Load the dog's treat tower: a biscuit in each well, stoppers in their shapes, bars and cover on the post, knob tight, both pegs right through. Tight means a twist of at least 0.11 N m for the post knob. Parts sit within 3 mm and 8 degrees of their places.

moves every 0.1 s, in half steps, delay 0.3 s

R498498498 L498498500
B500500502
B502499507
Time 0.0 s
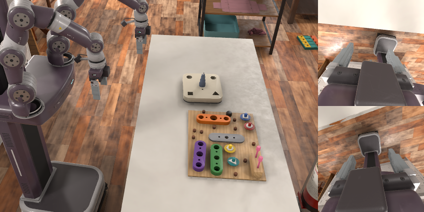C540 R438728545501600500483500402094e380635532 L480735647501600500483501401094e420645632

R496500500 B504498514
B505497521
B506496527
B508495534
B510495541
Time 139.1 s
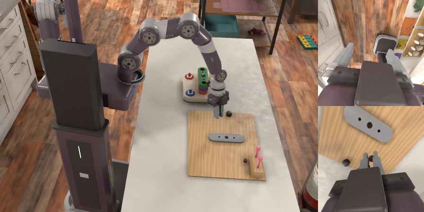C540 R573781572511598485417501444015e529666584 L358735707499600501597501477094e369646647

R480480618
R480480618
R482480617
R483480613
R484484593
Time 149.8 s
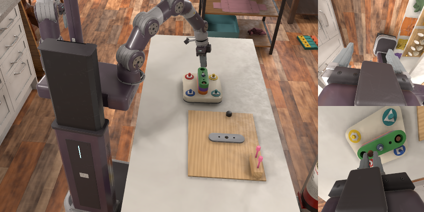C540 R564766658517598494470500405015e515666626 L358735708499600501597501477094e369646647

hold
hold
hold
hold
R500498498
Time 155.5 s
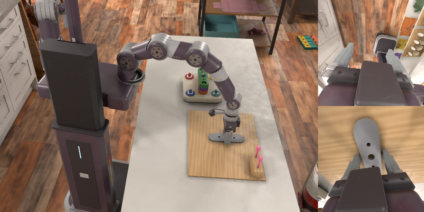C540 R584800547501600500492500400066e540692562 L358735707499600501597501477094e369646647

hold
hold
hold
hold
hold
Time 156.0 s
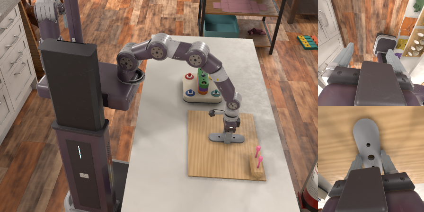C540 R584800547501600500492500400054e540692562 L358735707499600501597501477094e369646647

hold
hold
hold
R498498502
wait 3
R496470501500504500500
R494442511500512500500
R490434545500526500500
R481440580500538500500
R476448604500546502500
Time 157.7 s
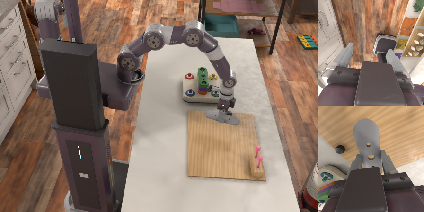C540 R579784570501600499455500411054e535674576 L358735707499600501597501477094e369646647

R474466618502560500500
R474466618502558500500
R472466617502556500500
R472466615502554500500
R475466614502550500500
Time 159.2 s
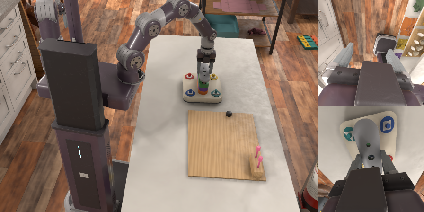C540 R564768641500600500400500505054e521663616 L358735707499600501597501477094e369646647

R501508534500498498500
R501516538500496498500
R501524520
R499524504
R498518498
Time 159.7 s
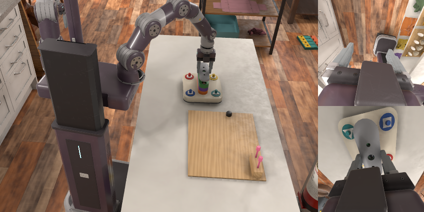C540 R564769644500600500400500505054e521665618 L358735707499600501597501477094e369646647

R498514498
R498512498
R498510500
hold
hold
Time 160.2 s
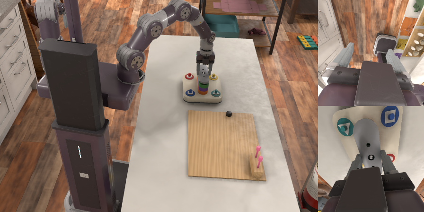C540 R564776647501600500400501504054e523670621 L358735707500600501597501477094e369646647

hold
R498498500500500500510
hold
hold
hold
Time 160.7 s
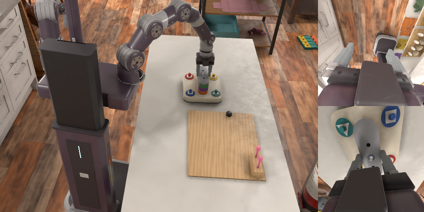C540 R564777647501600500400501504056e523670621 L358735707499600501597501477094e369646647

R499484496
R501460496502496500500
R511454477500484500492
R528466443500466500500
R543488417500456502491
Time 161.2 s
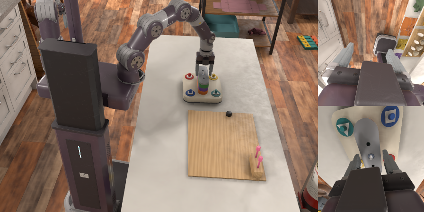C540 R564775647501600500400501503064e523670621 L358735708499600500597501477094e369646647

R553508406500452500500
R557518403500450500495
R555520402500448500500
R554520400500448498500
R551522402498448498500
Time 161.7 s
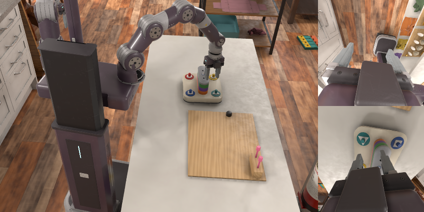C540 R576771626500600501407501463045e529668607 L358735707500600501597501477094e369646647

R548536410498448500500
R543556423498450500500
R530564445498460498497
R514560472500476498497
R503540490500488498500
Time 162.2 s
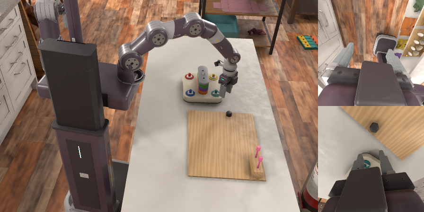C540 R589779603500600501433501426045e537675596 L358735707500600500597501477094e369646647

R498516498
hold
hold
hold
hold
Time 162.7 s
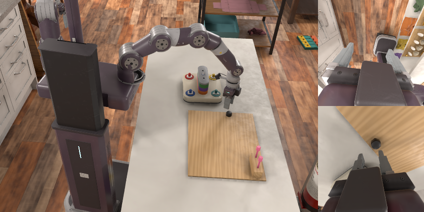C540 R593790598500600501446501416042e542686592 L358735707499600500597501477094e369646647

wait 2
R501518476498506498500
R506536454498510498500
R507542465500508500500
R502538488500504500500
R498522498
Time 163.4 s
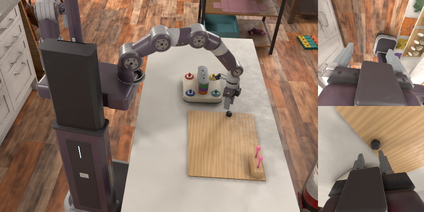C540 R593792596501600500445501417042e542688591 L358735708499600500597501477094e369646647

R496506499
hold
R498496500500500498479
hold
R498498500500500500500
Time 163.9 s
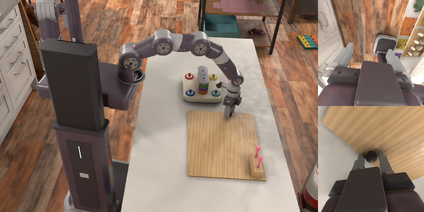C540 R594800591501600500441500419042e544695589 L358735708499600500597501477094e369646647

hold
hold
hold
R498470500500496500500
R495440505500488500500
R482420528500472500500
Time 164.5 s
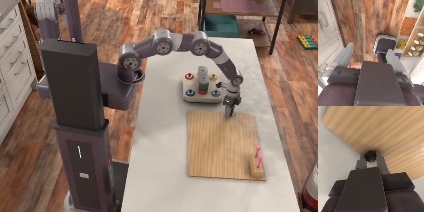C540 R594800591501600500441501419030e544694589 L358735707499600501597501477094e369646647

R469414552500458500500
R455428577500448502500
R447450594500444502500
R444460601502444502500
R444462601502444502500
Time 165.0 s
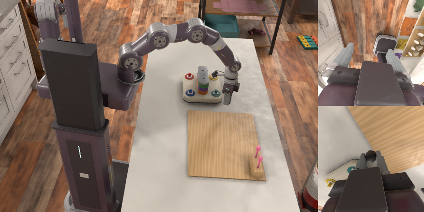C540 R590783600503600500463501407030e539680593 L358735707499600501597501477094e369646647

R442462601500444502500
R442460601500446502500
R444462601502450500500
R447468594502454500500
R458486569502466502500
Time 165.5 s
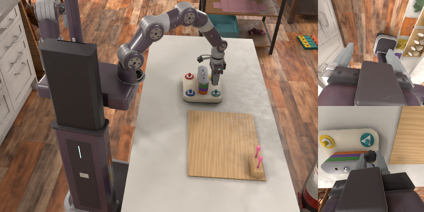C540 R573771630502600500520499402030e526667610 L358735707499600501597501477094e369646647

R474506543502480502500
R489510521502490500500
R495504505
hold
hold
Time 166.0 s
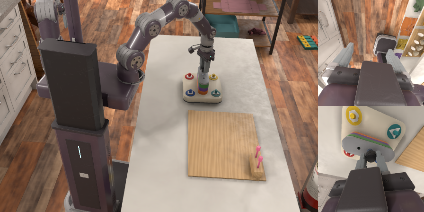C540 R564769647501600501545500411030e521665619 L358735708499600500597501477094e369646647

hold
R498502500
R498506500500498502500
R498508498
R498508498
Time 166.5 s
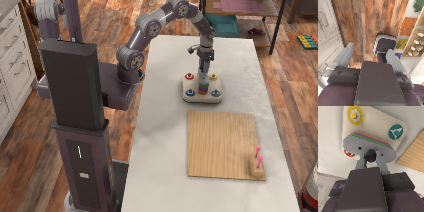C540 R564769647501600501545500411030e521666619 L358735707499600500597501477094e369646647

R498510498
R498512498
R498516498
hold
R500500498500500500500
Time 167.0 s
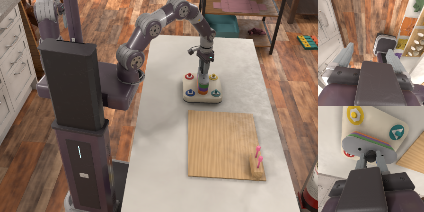C540 R564771647501600501546501411030e522667619 L357735707500600501597500477094e369646647

hold
hold
hold
hold
hold
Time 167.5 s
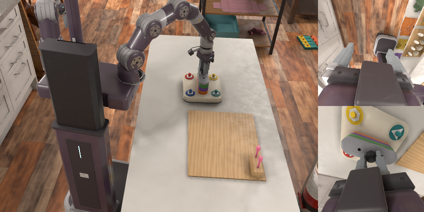C540 R564772647501600501546500411029e521667619 L358735708499600500597501477094e369646647

R498494498
R496490497
hold
hold
hold
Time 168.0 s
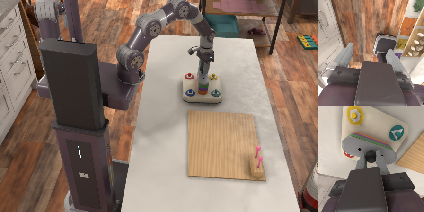C540 R564770647501600501546500411029e521666619 L358735707499600500597501477094e369646647

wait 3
R500498498500502502500
R500500498
R498504498
R498508498
R498510498
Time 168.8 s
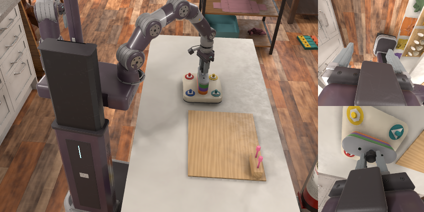C540 R564770647500600501546501411029e521666619 L358735707499600501597501477094e369646647

R498510498
R498512498
hold
R500498500500500500500
hold
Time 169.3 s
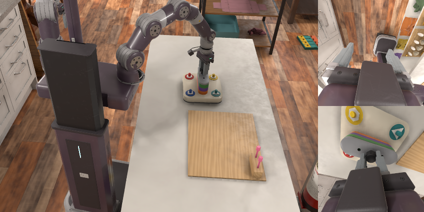C540 R564773647501600501546500411029e522668620 L358735707500600500597501477094e369646647

hold
R500498500500544498500
R500498500500586498500
R500498500500600500500
R500498500500602500500
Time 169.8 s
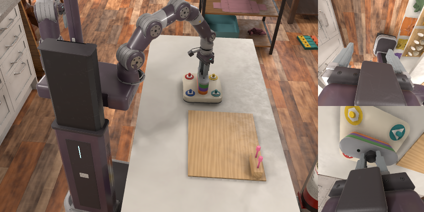C540 R564773647500600501541501409029e522668620 L358735707499600501597501477094e369646647

R500498500500602498500
R500498498500602500500
R500498498500602500500
R498498498498600500500
R498498498500602500500
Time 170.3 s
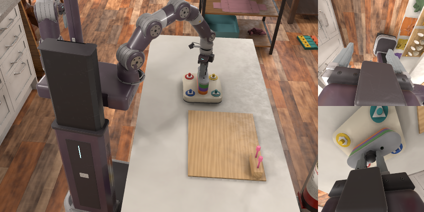C540 R564773647501600501449501414029e522668620 L358735707499600500597501477094e369646647

R498498498500602500500
R498498498498600500500
R496498497500600500500
R496498497500602500500
R496498497500594500500
